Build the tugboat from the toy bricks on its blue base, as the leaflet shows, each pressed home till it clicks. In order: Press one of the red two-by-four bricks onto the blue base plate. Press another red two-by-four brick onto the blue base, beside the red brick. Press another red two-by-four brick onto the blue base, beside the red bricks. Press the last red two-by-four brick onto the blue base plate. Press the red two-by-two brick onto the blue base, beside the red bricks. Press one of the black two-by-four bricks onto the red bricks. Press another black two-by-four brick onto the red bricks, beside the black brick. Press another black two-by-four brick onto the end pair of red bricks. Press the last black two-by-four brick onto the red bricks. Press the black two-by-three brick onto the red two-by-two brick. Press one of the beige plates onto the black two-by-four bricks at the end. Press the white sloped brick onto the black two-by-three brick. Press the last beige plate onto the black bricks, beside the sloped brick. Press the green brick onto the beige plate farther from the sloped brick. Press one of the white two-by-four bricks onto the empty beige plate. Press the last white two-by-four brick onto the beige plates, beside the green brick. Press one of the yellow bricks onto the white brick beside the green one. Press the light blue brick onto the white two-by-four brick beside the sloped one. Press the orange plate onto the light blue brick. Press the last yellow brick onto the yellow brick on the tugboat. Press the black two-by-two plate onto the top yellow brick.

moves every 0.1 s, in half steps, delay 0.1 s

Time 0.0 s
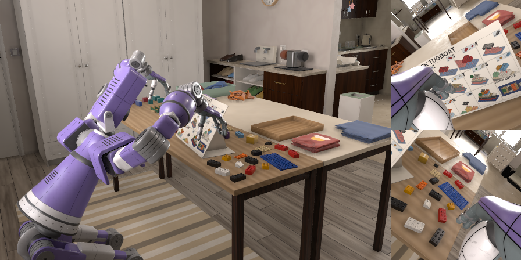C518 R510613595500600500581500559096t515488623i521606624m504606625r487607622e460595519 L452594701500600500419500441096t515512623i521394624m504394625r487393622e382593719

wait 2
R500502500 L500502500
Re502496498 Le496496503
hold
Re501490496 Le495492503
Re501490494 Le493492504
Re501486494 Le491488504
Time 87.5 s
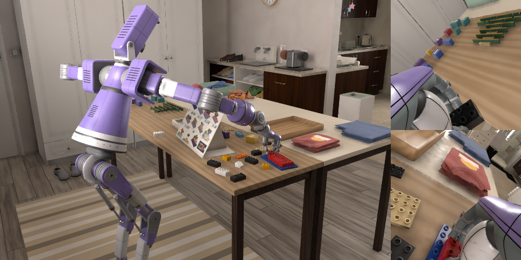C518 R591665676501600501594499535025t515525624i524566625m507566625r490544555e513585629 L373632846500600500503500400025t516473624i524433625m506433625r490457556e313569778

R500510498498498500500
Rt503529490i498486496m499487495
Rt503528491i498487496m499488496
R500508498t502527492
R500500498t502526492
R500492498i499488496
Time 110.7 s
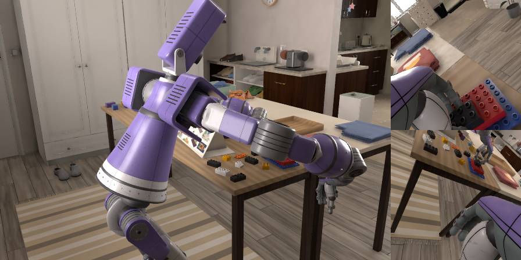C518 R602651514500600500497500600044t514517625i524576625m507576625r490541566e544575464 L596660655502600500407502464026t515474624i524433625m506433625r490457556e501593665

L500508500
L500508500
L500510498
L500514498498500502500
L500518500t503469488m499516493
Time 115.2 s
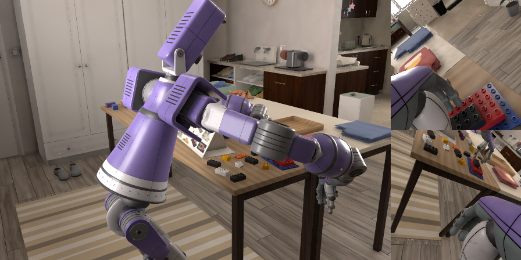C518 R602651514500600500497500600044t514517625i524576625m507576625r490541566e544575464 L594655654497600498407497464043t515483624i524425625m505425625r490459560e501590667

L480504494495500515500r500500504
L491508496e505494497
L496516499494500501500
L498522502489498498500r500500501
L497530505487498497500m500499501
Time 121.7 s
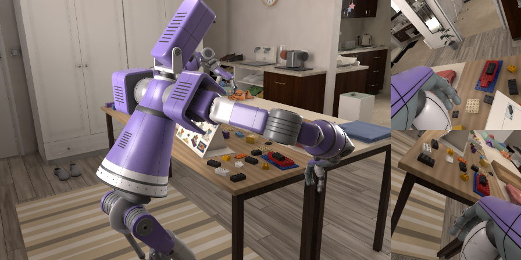C518 R604651562500600500473500596044t514517625i524576625m507576625r490541566e560575500 L528595719500600500404500527046t515483624i523422625m506422625r490459566e442566696

B503528575
B503527571
B503524564
B503520554
B503515541
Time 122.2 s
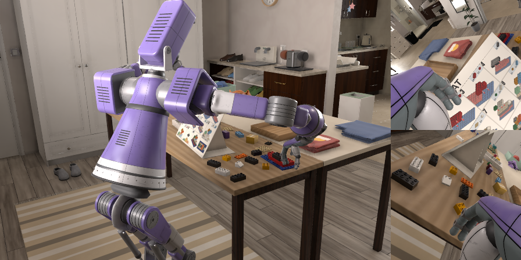C518 R594651609500600500450500587044t514517625i524576625m507576625r490541566e566575538 L481595743500600500400500503046t515483624i523422625m506422625r490459566e404566700

B502510527
B501504512
hold
hold
hold
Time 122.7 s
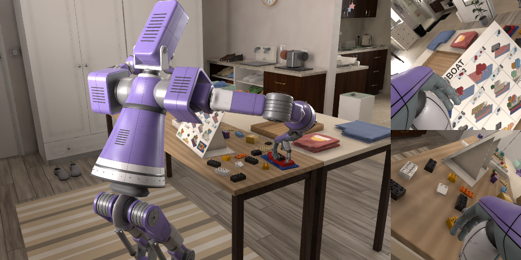C518 R591651618500600500446500584044t514517625i524576625m507576625r490541566e566575546 L471595746500600500400500498046t515483624i523422625m506422625r490459566e396566699

hold
hold
hold
hold
R479500498500488500500t501496500i499504500m500504500
R456500497500474500500t501490500i499510500m500510500
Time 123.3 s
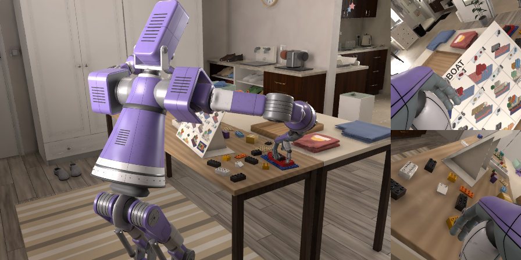C518 R590651618500600500445500584044t514517625i524576625m507576625r490541566e566575545 L471595746500600500400500498046t515483624i523422625m506422625r490459566e396566699

R440502494500458500500t500486500i500514500m500515500
R435502493500446500500t500487500i500513500m500513500
R433502493500440500500
R431502494500438502500
R434502495498438502500
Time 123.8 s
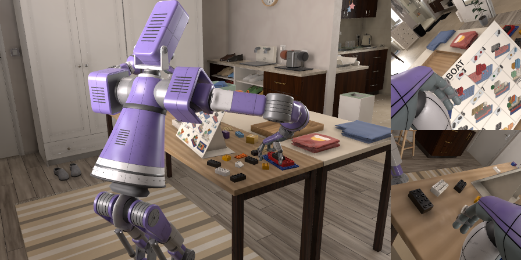C518 R574651616501600500415501552077t515501625i524593626m507593625r490541566e567576547 L471595746500600500400500498046t515483624i523422625m506422625r490459566e396566699

R432502496498438500500
R434500495500440500500
R431502494500440502500
R431506494498438502500
R433510493498438500500
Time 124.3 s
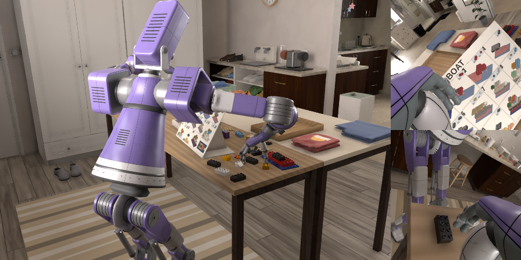C518 R556652615500600501400500498078t515500625i524594626m507593625r490541566e568580553 L471595746500600500400500498046t515483624i523422625m506422625r490459566e396566699

R438514494500440500500e506522540
R440524494500442500500
R456536497500458500500
R477544497498476500500
R492532500498488500500
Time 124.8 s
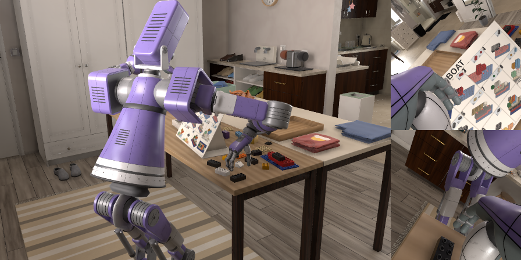C518 R542659613500600500412500452078t515500625i524594626m507593625r490541566e569587561 L471595746500600500400500498046t515483624i523422625m506422625r490459566e396566699

R498512500
hold
hold
R500512500
R500526502
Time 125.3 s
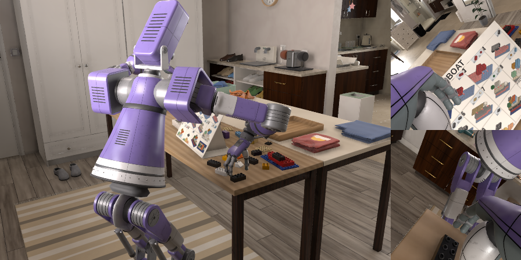C518 R541661613500600500414500449078t515500625i524594626m507593625r490541566e569589562 L471595746500600500400500498046t515483624i523422625m506422625r490459566e396566699

R500532502
R502528500
R500516500
hold
R500500500
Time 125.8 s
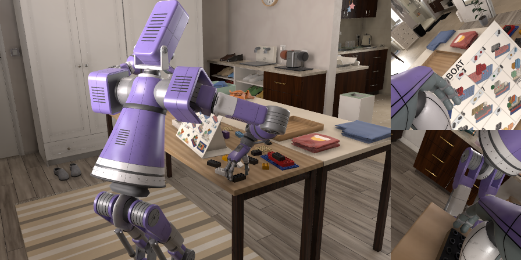C518 R541668614500600499414500449078t515500625i524594626m507593625r490541566e568591564 L471595746500600500400500498046t515483624i523422625m506422625r490459566e396566699

hold
Rt500502500i500498500m499497500
Rt500507500i500492500m499491500
Rt500511500i500489500m500488500
Rt500511500i500489500m500489500
Rt500508500i500496500m500495500
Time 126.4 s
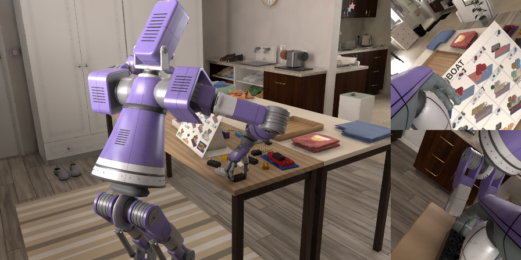C518 R541668614500600500414500450061t515508625i524584626m506583625r490541566e568591564 L471595746500600500400500498046t515483624i523422625m506422625r490459566e396566699

Rt500505500
Rt501520498i499491499m500491498r500500498
Rt502535494i499484498m500483496r500500497
R500496500t502539492i499481498m500481495
R500478500t503540490i499479497m499479494r500500497
R502456502500502500500t503539491r500500497
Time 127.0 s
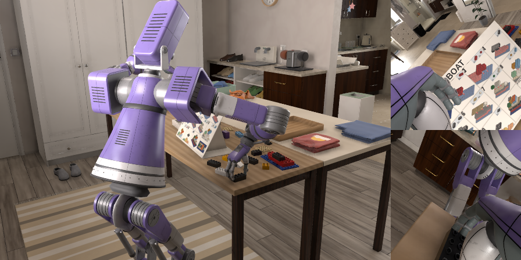C518 R541667614500600499414500450058t515510625i524582625m507582625r490541563e568590563 L471595746500600500400500498046t515483624i523422625m506422625r490459566e396566699

R514438509500516502500t503537491i498481497m499480495
R529428523500534500500t502534493i498482498m500481496r500500497
R548442535500548500500t502530494i499484498m500484496
R565460546500556500500t502527496i499486498m500485497r500501497
R572480553500560502500t502524497i499488499m499487498
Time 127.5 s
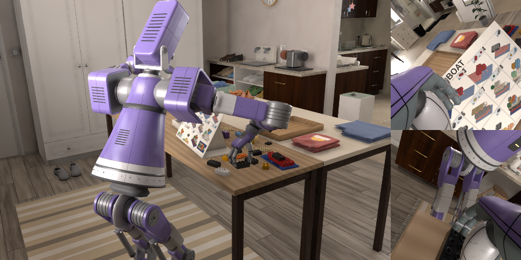C518 R549652619500600500403500474058t515510625i524582625m507582625r490541558e569584560 L471595746500600500400500498046t515483624i523422625m506422625r490459566e396566699

R575490556500560500500t502522497i499489499m499488498e503496514
R577496556500560500500t501521498i499490499r500501499e504498518
R577496556500560498500t501522497i499489499
R577498556500562498500t501526496i499487499m500487497r500501499
R574498554502560498500t501530495i499485498m500485496
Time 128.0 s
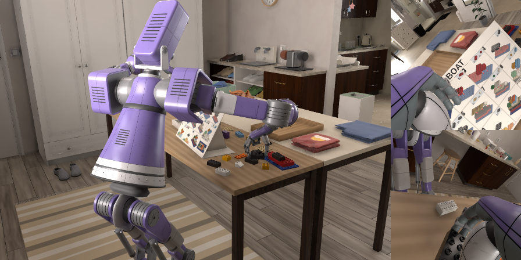C518 R569649634499600499405499530058t516509625i523582625m506582625r490542556e570585565 L471595746500600500400500498046t515483624i523422625m506422625r490459566e396566699

R576498554502560498500t501531494m500484496
R577498556502560500500
R575498556500560500500
R575500556500560498500t502530495
R577504556499560496500t502529496i499486499m500485497e500502539
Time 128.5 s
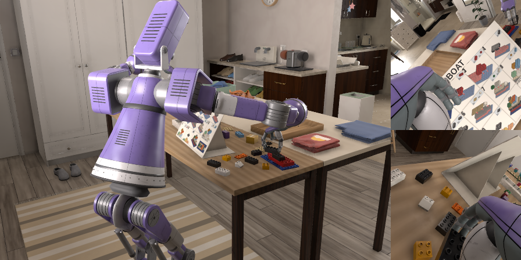C518 R589648648498600500434499575058t515509624i523582625m506582625r490543556e570587573 L471595746500600500400500498046t515483624i523422625m506422625r490459566e396566699

R572512555500556498500t501527496i499487499m500486497e497502544
R551526539502536498500t501525497i499488499m499487498
R531538522502518498500t501524497i499489499
R514528509m499488498
R505512503500502498500t501524497m500488497
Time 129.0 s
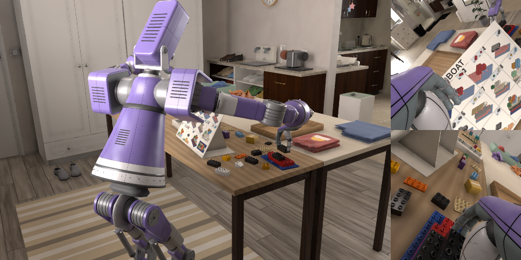C518 R603654658498600500464499593058t515509624i523582626m506582626r490543556e569590583 L471595746500600500400500498046t515483624i523422625m506422625r490459566e396566699

R500502500t501525497
Rt501526497i500488499m500487497
hold
Rt501528496i499487499m500486497
Rt501529495i499487498
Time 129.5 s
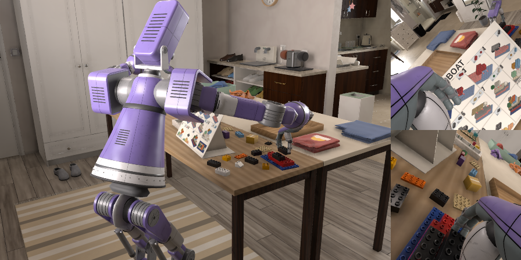C518 R603654658499600500464499593058t515509624i524582626m506582625r490543556e569590583 L471595746500600500400500498046t515483624i523422625m506422625r490459566e396566699

Rt502530495
hold
hold
R501502504t502528496
R503504505502498500500
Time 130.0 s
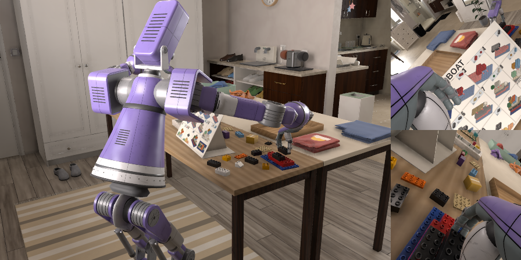C518 R603654658499600500464500593058t515509624i524582625m507582625r490543556e569590583 L471595746500600500400500498046t515483624i523422625m506422625r490459566e396566699

R503506504
R500508502t502527496i499488499m499487497
R500512500
R498518500
R498518498
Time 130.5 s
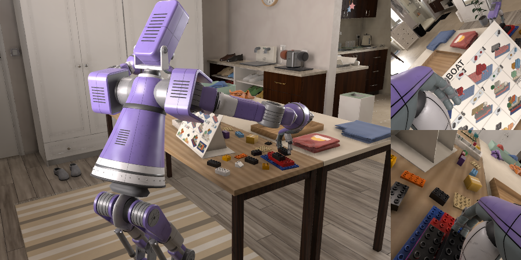C518 R604657659499600501464499593058t515509624i524582625m506582625r490543556e568592585 L471595746500600500400500498046t515483624i523422625m506422625r490459566e396566699

R498514498
R500510500
R500508500
R500508500
R498508500498500498500
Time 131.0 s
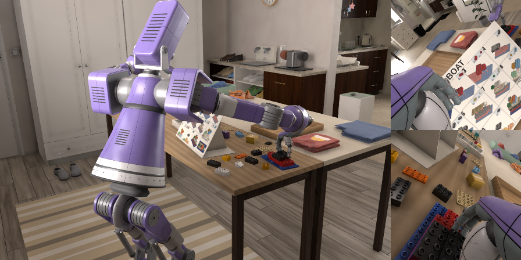C518 R603660659499600501464499593058t515509624i524582625m506582625r490543556e568593585 L471595746500600500400500498046t515483624i523422625m506422625r490459566e396566699

R498508502491500496500
R498512502487500495500
R498514502487500497500
R500516500493500497500
R502518498504500501500
